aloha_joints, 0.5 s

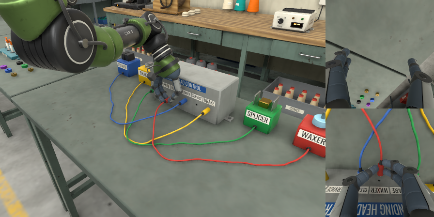R joints 2 13 74 -38 -93 -77, 541 -301 920, 5 1 -100, 24 97 2, 7, tips 0 -10 144, 12 14 147, -12 13 146. L joints -3 48 28 2 -116 3, 637 187 988, 0 0 -100, -100 0 0, 126, tips 0 75 145, 12 -74 147, -12 -74 147. Torso joints 816. Base. Camera -90 -527 1304, 79 31 -54, 34 -94 -3
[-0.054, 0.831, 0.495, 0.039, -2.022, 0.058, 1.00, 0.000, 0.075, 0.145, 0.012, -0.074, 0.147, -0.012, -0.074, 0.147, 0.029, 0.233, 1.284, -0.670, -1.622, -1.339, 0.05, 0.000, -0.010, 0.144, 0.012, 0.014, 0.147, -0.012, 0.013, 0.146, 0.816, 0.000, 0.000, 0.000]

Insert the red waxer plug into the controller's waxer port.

[-0.054, 0.830, 0.496, 0.039, -2.023, 0.058, 1.00, 0.000, 0.075, 0.145, 0.012, -0.074, 0.147, -0.012, -0.074, 0.147, 0.045, 0.288, 1.212, -0.669, -1.611, -1.340, 0.00, 0.000, 0.004, 0.137, 0.012, 0.000, 0.141, -0.012, 0.000, 0.141, 0.816, 0.000, 0.000, 0.000]
